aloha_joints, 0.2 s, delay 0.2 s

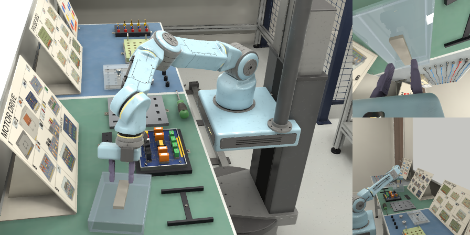R joints -27 67 66 54 -79 81 -25, 512 564 95, 7 30 -95, -97 23 0, 37. Torso joints 420. Base. Camera 562 1447 852, -16 -83 -54, -99 16 4
[-0.468, 1.161, 1.151, 0.942, -1.382, 1.407, -0.442, 0.51, 0.420, 0.000, 0.000, 0.000]

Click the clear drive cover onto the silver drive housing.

[-0.473, 1.174, 1.145, 0.943, -1.383, 1.391, -0.435, 0.51, 0.420, 0.000, 0.000, 0.000]
